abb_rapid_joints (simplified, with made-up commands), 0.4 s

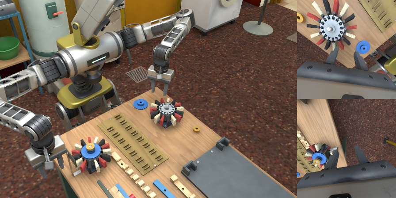R joints 127 67 -116 87 -77 99 21, 439 -420 188, 0 0 -100, -6 -100 0, 50. L joints 121 56 -111 131 -74 79 9, 328 180 129, 4 -7 -100, -89 -46 0, 48. Torso joints 397. Base. Camera 1052 -566 1010, -54 51 -67, 67 74 2
T_ROB_R: MoveAbsJ [126.6,66.8,-116.2,86.8,-76.6,98.6,21.3], v10, fine, tool0;
T_ROB_R: g_MoveTo 50.4;
T_ROB_L: MoveAbsJ [121.2,56.1,-110.7,131.2,-74.2,79.1,8.6], v10, fine, tool0;
T_ROB_L: g_MoveTo 48.3;
Set_torso [397.2];
Set_base [0.0,0.0,0.0];

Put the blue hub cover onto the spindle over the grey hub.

T_ROB_R: MoveAbsJ [126.5,66.8,-116.3,86.9,-76.7,98.4,21.3], v10, fine, tool0;
T_ROB_L: MoveAbsJ [115.0,58.6,-107.3,132.8,-71.6,76.8,-38.3], v80, fine, tool0;
Set_torso [398.5];
